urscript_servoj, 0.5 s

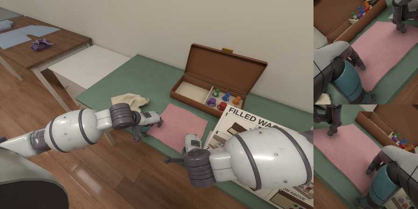R joints 105 30 -126 136 18 -87 119, 460 -16 23, 5 0 -100, 100 7 5, 42, tips 22 15 154, 21 101 155, 8 54 93. L joints 27 55 -32 133 31 -60 27, 507 185 25, 5 -2 -100, -88 48 -6, 43, tips 22 -15 153, 22 -101 154, 8 -54 93. Torso joints 489. Base. Head 22 49. Camera 183 29 650, 61 25 -76, 38 -93 0
servoj([1.8254, 0.5155, -2.2029, 2.3714, 0.3217, -1.5098, 2.0794]) # right
rq_move(165) # right
set_thumb([0.022, 0.015, 0.154]) # right
set_index([0.021, 0.101, 0.155]) # right
set_middle([0.008, 0.054, 0.093]) # right
servoj([0.4639, 0.9659, -0.5565, 2.3207, 0.5385, -1.0496, 0.4644]) # left
rq_move(163) # left
set_thumb([0.022, -0.015, 0.153]) # left
set_index([0.022, -0.101, 0.154]) # left
set_middle([0.008, -0.054, 0.093]) # left
set_torso([0.489])
set_base([0.000, 0.000, 0.0000])
set_head([0.3853, 0.8587])

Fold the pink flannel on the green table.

servoj([1.8279, 0.5182, -2.1983, 2.3621, 0.3266, -1.4989, 2.0716]) # right
rq_move(187) # right
set_thumb([0.022, 0.022, 0.154]) # right
set_index([0.022, 0.092, 0.155]) # right
set_middle([0.008, 0.053, 0.093]) # right
servoj([0.4778, 0.9538, -0.5623, 2.3122, 0.5405, -1.0578, 0.4592]) # left
rq_move(188) # left
set_thumb([0.022, -0.022, 0.153]) # left
set_index([0.022, -0.092, 0.155]) # left
set_base([0.000, 0.000, 0.0003])
